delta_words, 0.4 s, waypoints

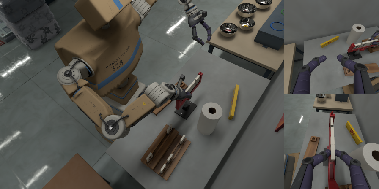R 137 834 551, 49 73 47, 73 -5 -68, 5, tips 0 -9 145, 0 13 147. L 259 725 797, 43 71 -56, -79 0 -61, 28, tips 0 23 146, 0 -22 146. Base. Camera 1706, -8 83 55, 99 10 0

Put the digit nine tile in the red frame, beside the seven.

R left 3 up 12 near 2 tipaway 0 open 26t500487501i500512499 L right 0 open 1i500500500 B500500500
